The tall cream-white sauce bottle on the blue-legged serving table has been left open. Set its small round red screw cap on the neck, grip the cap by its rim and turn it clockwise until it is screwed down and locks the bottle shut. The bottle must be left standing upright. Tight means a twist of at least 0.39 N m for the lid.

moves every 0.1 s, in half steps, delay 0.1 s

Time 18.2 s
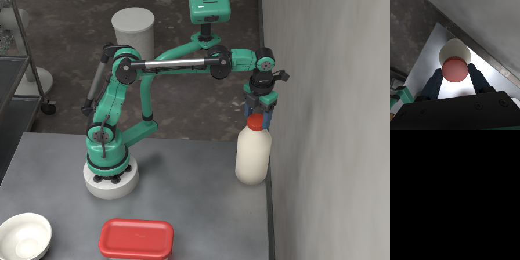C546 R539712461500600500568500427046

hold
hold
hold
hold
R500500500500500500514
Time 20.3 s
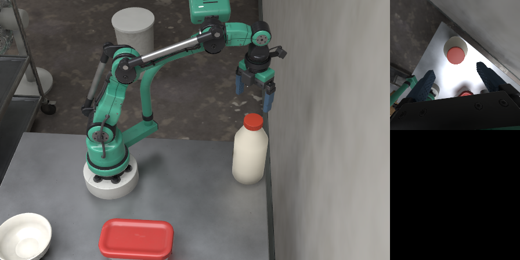C546 R535695461500600500569500428076

hold
hold
hold
hold
hold
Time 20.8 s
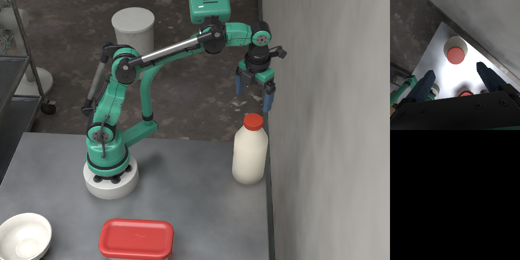C546 R535695461500600500569500428076

hold
hold
hold
hold
hold
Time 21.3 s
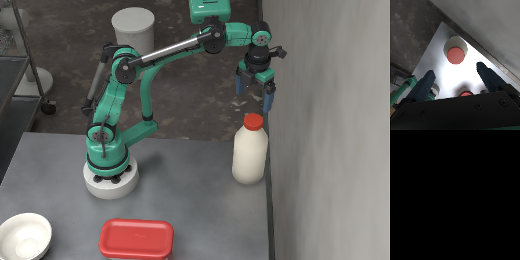C546 R535695461500600500569500428076

done
